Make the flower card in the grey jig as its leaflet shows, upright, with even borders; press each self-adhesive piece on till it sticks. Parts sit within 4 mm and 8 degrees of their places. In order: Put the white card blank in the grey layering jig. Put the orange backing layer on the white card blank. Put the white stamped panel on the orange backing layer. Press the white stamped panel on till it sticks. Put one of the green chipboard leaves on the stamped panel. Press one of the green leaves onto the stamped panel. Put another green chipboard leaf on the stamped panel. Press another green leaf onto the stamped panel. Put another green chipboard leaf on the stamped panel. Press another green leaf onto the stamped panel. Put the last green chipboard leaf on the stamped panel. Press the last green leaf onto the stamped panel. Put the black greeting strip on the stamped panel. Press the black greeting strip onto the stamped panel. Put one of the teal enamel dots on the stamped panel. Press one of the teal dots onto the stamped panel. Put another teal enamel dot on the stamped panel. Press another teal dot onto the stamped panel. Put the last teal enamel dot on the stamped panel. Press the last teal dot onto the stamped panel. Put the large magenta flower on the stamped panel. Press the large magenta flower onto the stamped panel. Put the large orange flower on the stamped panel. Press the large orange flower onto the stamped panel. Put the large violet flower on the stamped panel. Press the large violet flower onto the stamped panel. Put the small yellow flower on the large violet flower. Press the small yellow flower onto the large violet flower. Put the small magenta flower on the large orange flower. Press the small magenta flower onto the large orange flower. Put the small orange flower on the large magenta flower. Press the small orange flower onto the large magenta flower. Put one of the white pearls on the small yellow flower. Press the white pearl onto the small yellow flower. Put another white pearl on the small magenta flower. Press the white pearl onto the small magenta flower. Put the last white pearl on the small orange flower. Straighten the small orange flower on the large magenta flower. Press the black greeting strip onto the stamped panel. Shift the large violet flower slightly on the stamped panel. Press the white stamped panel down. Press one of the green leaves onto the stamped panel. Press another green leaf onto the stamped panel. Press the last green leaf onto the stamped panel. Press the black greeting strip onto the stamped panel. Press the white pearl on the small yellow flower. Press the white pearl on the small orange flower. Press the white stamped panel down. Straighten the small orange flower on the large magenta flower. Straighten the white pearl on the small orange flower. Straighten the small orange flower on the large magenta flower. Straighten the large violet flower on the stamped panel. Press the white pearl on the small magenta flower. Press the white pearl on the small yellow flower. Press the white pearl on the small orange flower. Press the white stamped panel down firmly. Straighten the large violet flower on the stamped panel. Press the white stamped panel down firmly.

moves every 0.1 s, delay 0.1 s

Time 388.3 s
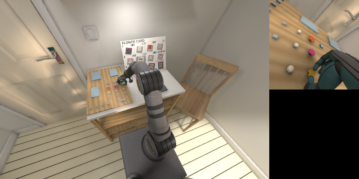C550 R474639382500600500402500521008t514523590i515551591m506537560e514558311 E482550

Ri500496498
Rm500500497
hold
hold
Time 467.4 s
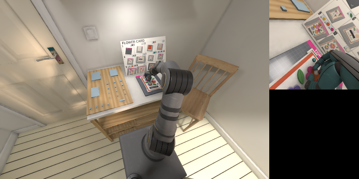C550 R530638392503600494455507589006t515526590i515553592m505536562e538554303 E482550

R501500501493499510500
R502500501490499514500
R502500501489499516500
R502500501488498516500
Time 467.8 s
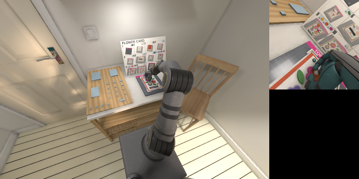C550 R530638392493599486454509588006t515526590i515553592m505536562e540556306 E482550

R502500501488498516500
R502500501488498516500
R502500501488499517500
R502501501488499517500
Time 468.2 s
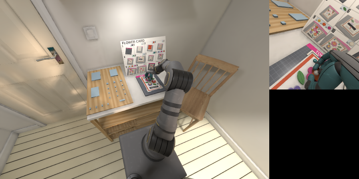C550 R530637392477594474450512586006t515526590i515553592m505536562e544561311 E482550

R502501501488499517500
R502501501488498516500
R501501501488498516500
R501501501488498516500
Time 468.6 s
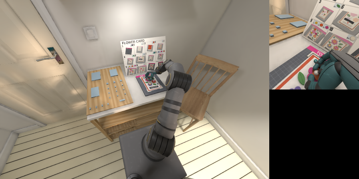C550 R530637392461584462447514583006t515526590i515553592m505536562e549568317 E482550

R501501501488499516500
R502501501488499517500
R502501501489499516500
R501501500492499512500
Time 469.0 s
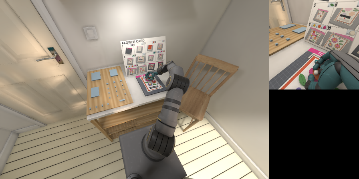C550 R530637392448570451443514581006t515526590i515553592m505536562e553578322 E482550

R499500500
R497500500
R497500500
R497500500
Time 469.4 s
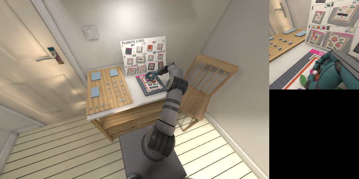C550 R530637392443563447441514580006t515526590i515553592m505536562e555583325 E482550

hold
hold
hold
hold
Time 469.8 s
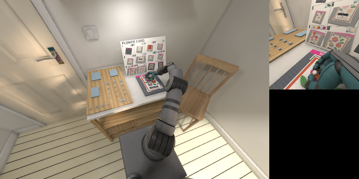C550 R529637392443563447441514580006t515526590i515553592m505536562e555583325 E482550

hold
R501500501
R502500502
R502500503
R502499504
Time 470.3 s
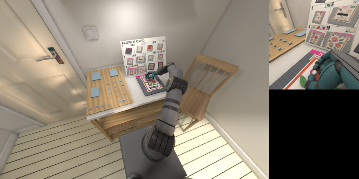C550 R530637392443563447441514580006t515526590i515553592m505536562e555584325 E482550

R502499504
R502499504
hold
hold
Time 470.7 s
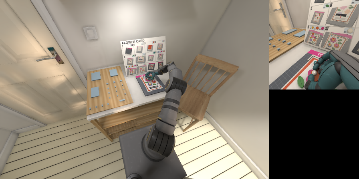C550 R530637393443563447441514580006t515526590i515553592m505536562e555585326 E482550

hold
hold
hold
R500499500496500495500
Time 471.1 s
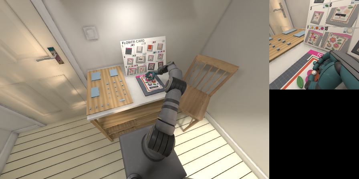C550 R530637394443563447441514580006t515526590i515553592m505536562e555586326 E482550

R500498501492499490500
R500497501489499486500
R499497501488499485500
R499497501488499485500
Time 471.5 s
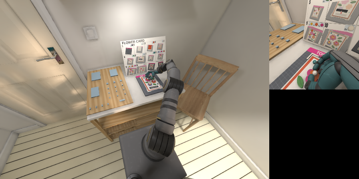C550 R531637394450564441443526578006t515526590i515553592m505536562e552587327 E482550

R499497501489499485500t500502500i500498500
R498498502492500489500t500503499i500498499m500500499
R498500502t500503500i500498500m500501500
R499502503498500497500t500501500
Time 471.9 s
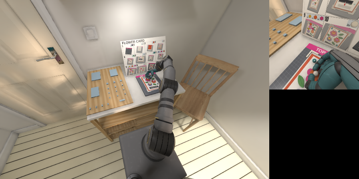C550 R531636394459563434447543573003t515528590i515552591m505536562e548591330 E482550

R499503503t500502499i500498499m500500498
R498503503t500502500i501496500m500500501
R498503503t500499500i500499500m500500501
Rt500501500i500498500m501500500
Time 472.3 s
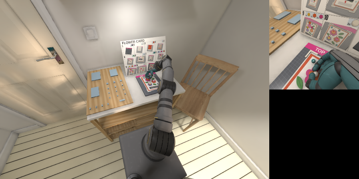C550 R530637395461563433448544573000t515530590i516549591m505537562e547595331 E482550

Rt500503499i500497499m500500497
hold
Rm500500497
Rm500500497
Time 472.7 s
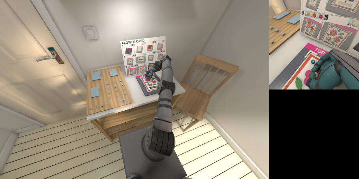C550 R530637395461563433448544573000t515532589i516546590m505537559e547596332 E482550

hold
hold
R500500499503501503500
R501500499506502505500
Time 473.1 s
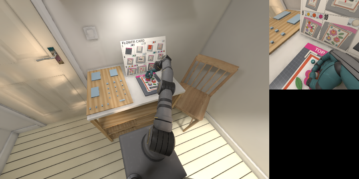C550 R530637395460563433448544573000t515532589i516546590m505537557e547596332 E482550

R501499498509504507500
R501499497510504508500
R500499497510505508500
R500500497510505508500
